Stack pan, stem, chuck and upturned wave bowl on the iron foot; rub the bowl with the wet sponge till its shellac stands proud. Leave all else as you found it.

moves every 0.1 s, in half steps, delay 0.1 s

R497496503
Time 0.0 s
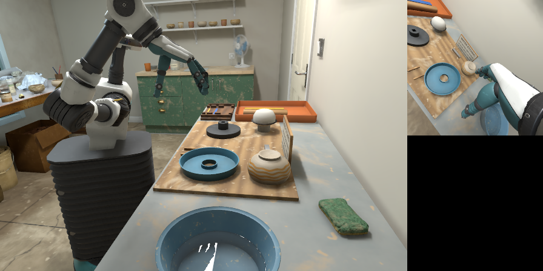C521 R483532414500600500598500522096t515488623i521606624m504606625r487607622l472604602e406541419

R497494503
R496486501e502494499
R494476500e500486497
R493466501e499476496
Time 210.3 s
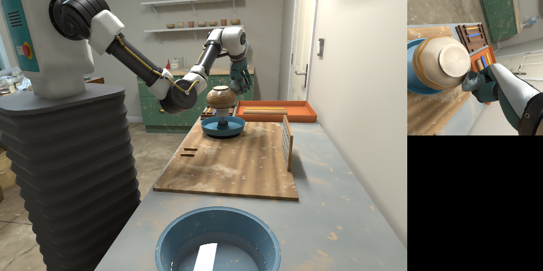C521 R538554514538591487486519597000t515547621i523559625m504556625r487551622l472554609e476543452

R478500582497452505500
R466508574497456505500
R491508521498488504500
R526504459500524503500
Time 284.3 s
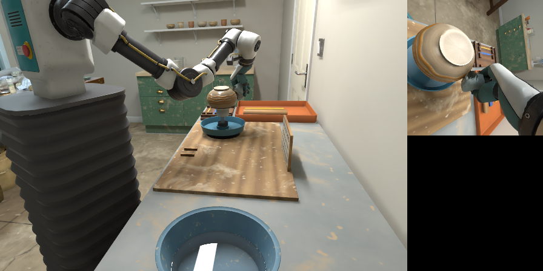C521 R540559524535594501443520580000t516546621i522558625m504556625r487551622l472554609e480536464

hold
hold
hold
hold
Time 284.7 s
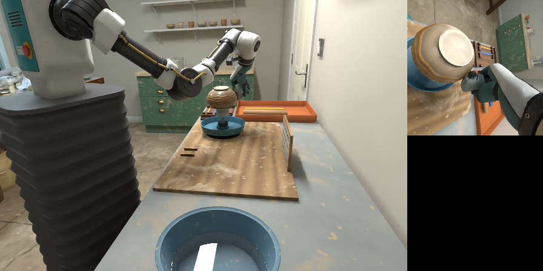C521 R540560525534594501443520580000t516546621i522558625m504556625r487551622l472554609e480536463

R493492504500500497500
R478478524503494495500
R458466544508484491500
R435470547511470491500
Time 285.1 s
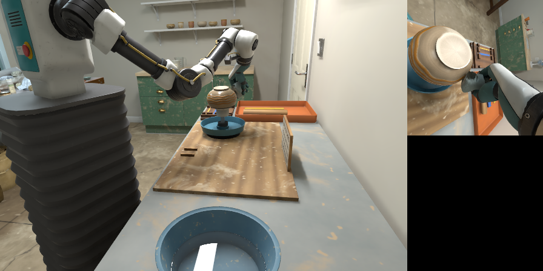C521 R538557527536593504441520578000t516546621i522558625m504556625r487551622l472554609e479536464

R429482534508464493500
R474488501505490493500
R527488467506524495500
R547492441503542497500
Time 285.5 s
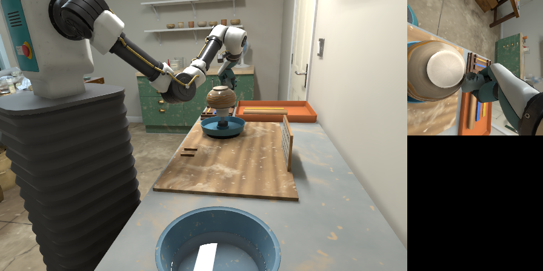C521 R530554532541590513433520572000t516546621i522559625m504556625r487551622l472554609e475540467

R537498442502540499500
R508498491498508501500
R477496544497470503500
R448500565495452504500
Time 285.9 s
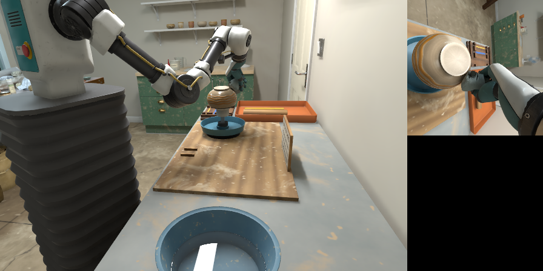C521 R536553526542590508445519581000t516546621i522558625m504556625r487551622l472554609e478540458

R441508554495456504500
R486508515497490503500
R540504473497526503500
R559500439498544501500
